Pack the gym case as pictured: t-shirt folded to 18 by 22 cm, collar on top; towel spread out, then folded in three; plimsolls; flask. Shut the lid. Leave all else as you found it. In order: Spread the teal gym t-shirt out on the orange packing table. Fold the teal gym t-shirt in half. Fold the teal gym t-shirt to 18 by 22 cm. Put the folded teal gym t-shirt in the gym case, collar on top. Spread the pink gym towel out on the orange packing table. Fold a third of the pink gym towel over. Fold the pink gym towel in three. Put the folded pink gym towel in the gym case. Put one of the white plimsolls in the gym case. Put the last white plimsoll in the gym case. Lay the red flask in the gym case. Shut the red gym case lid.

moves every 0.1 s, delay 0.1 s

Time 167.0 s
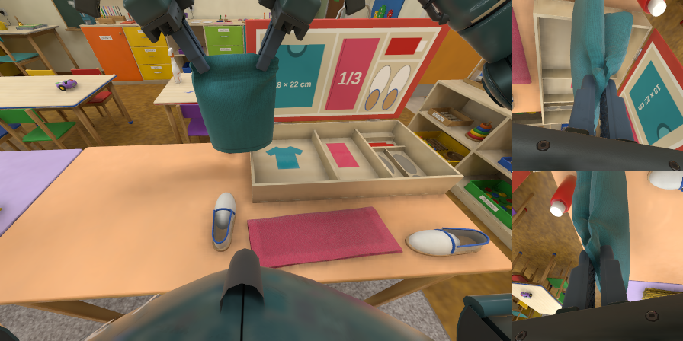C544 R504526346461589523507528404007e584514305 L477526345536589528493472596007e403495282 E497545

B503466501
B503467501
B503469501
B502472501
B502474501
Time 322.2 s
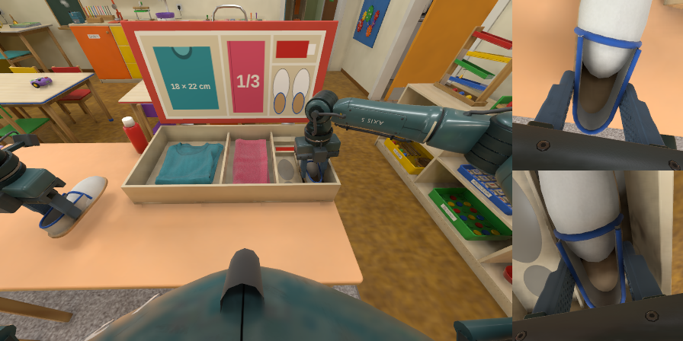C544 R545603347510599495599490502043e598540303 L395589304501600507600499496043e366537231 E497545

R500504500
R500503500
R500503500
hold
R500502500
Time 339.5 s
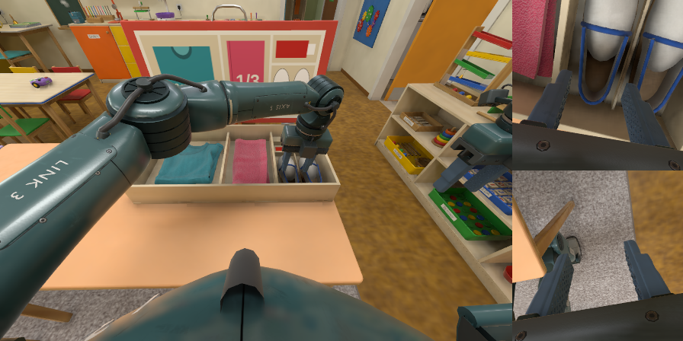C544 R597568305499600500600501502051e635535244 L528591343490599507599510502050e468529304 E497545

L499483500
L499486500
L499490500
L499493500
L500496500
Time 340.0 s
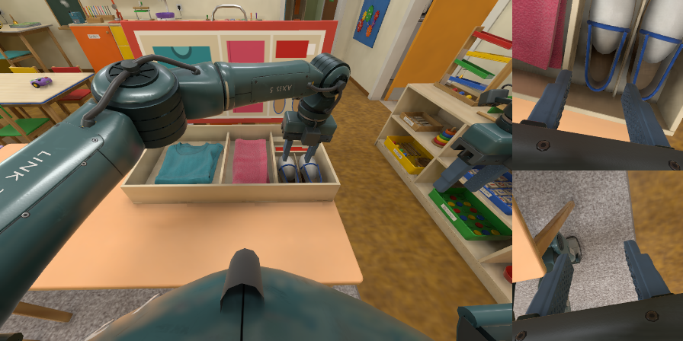C544 R597568305499600500600501502051e635535244 L528582343490599507599510502050e467525304 E497545

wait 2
L500500500
hold
L499499500500499499500
L496497499501496498500
L493495499502493497500
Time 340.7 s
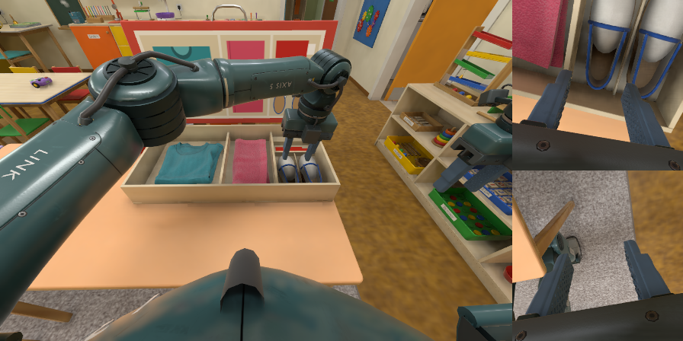C544 R597568305499600500600501502051e635535244 L527581343490599507599510502050e467524304 E497545

L491494499503492497500
L490493500503492497503
L490493500503491497500
L490493499504491497500
L489493499504491497500
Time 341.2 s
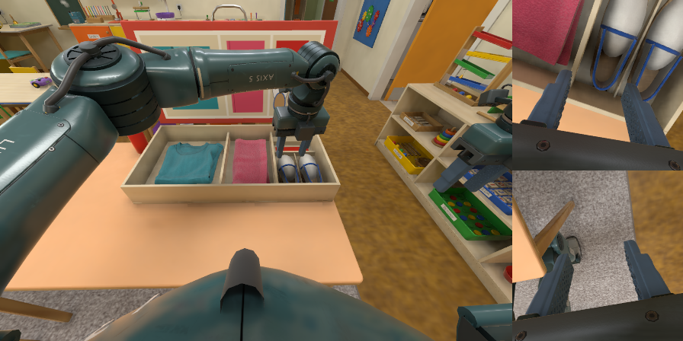C544 R597568305499600500600501502051e635535244 L523577343494599511598504517050e458521306 E497545

L489493500503491497505
L488493500503490496500
L487493499504490496505
L485493500504489496500
L485493500504489496500
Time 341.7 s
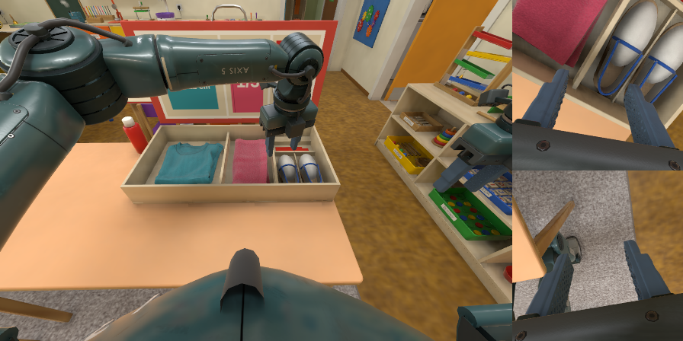C544 R597568305499600500600501502051e635535244 L517574343499598518594495535056e448517306 E497545

L484493500504489496500
L484493499504489496503
L483493500504488496500
L481493500504488496500
L480494500504488495500
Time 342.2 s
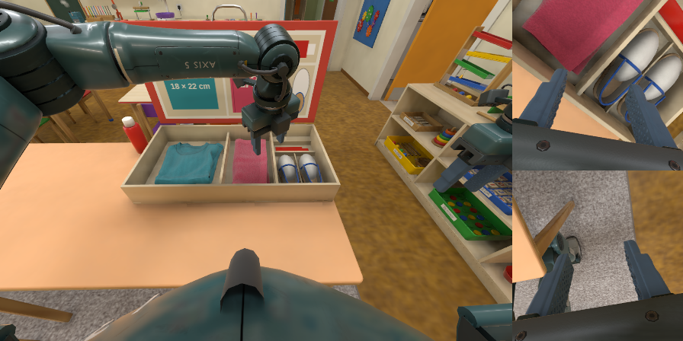C544 R597568305499600500600501502051e635535244 L508570342502597526583485553059e436514305 E497545

L479495500505487494504
L478494500505487493500
L476494500505488492500
L474494500504488491500
L473494501504487491503
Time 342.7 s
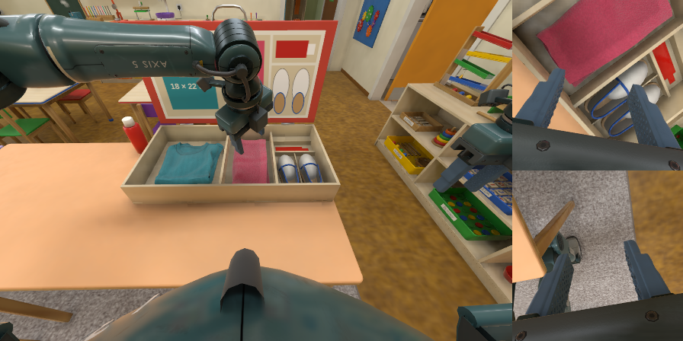C544 R597568305499600500600501502051e635535244 L496566342506593535566470569063e421512301 E497545

L471493501505486491500e468499485
L470493501505486491500e466499482
L468494501505487491500
L467494502505486490504
L466494502505486490500
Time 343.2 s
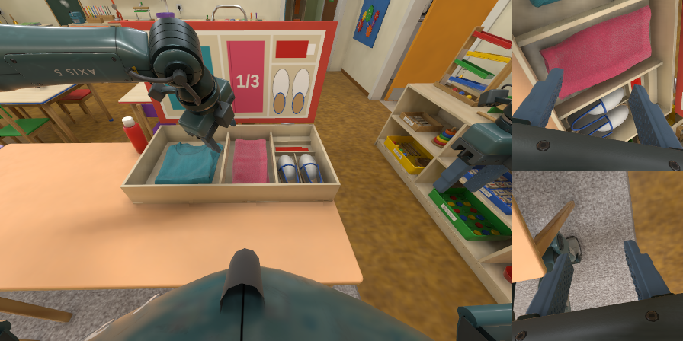C544 R597568305499600500600501502051e635535244 L480563343512588546541453578066e403513293 E497545

L465495502505486490500
L464496503505486490500
L464496503506485490504
L465496502506485490500
L465497502505486490500e477510472
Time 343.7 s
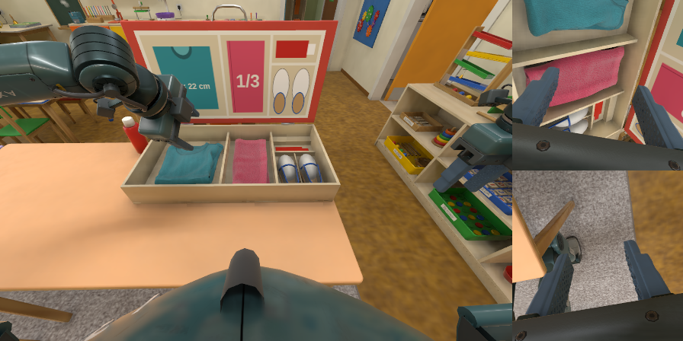C544 R597568305499600500600501502051e635535244 L461560344515580558509440580074e386519279 E497545

L466498503504488489500e477512470
L467499503504489487500e478515468
L466500503504490486500e480516466
L466501503503491485500e482515464
L465502503503492484500
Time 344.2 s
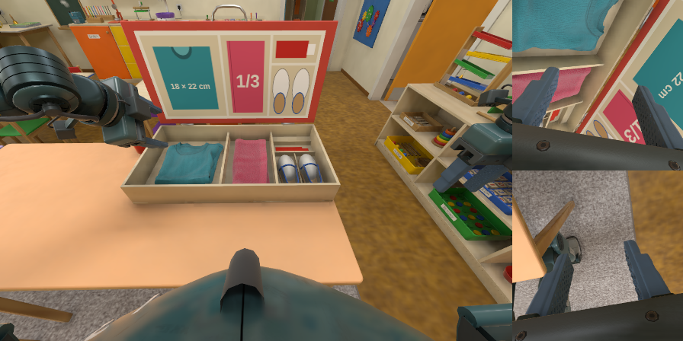C544 R597568305499600500600501502051e635535243 L442559346517571568477436573074e374526263 E497545

L465502503503492485500
L466503503504492485500
L467504504504493486500
L467504505503493486500
L469504505503493486500
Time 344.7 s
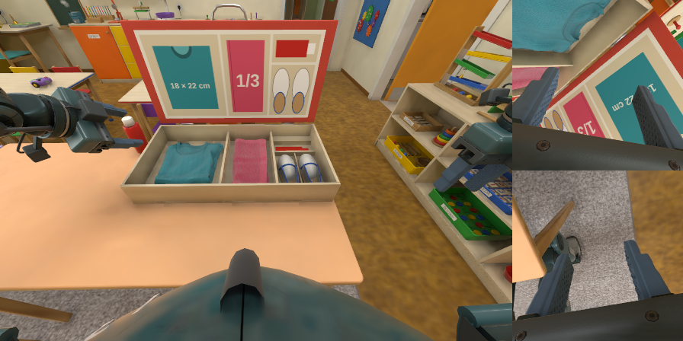C544 R597568305499600500600501502051e635535244 L424561347526560576449442563074e367534244 E497545

L471505505503493487500
L471507505503493487500
L474507505502493487500
L476506506502493488500
L478506506503494488500
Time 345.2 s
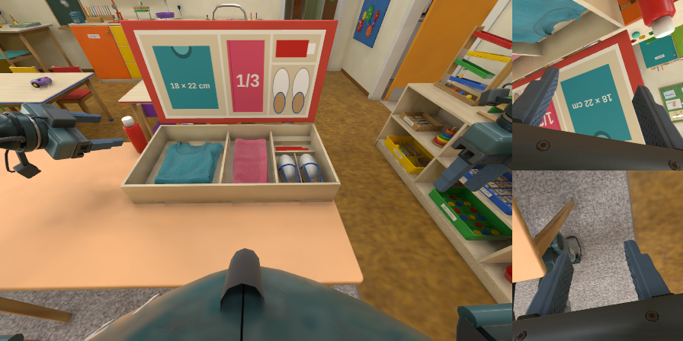C544 R597568305499600500600501502051e635535244 L408564350529549582428455553074e366537235 E497545

L479507506503494488500
L481508507502494489500
L484507507502495490500
L486508508503496490500
L487510508503497490500
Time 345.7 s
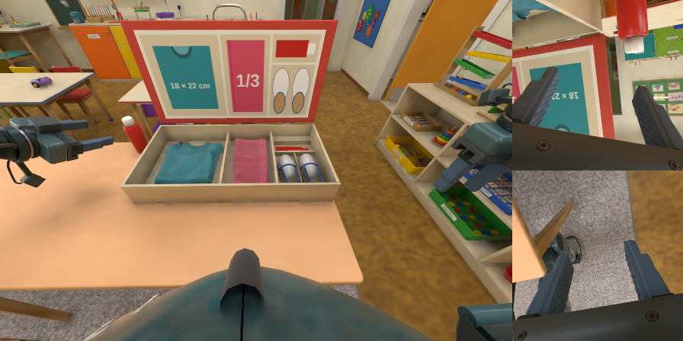C544 R597568305499600500600501502051e635535244 L397567354530539587415470542074e366538233 E497545

L490511508502499491500
L492511508502499493500
L493511508502499494500
L493513509501499493500
L493515510502499493500
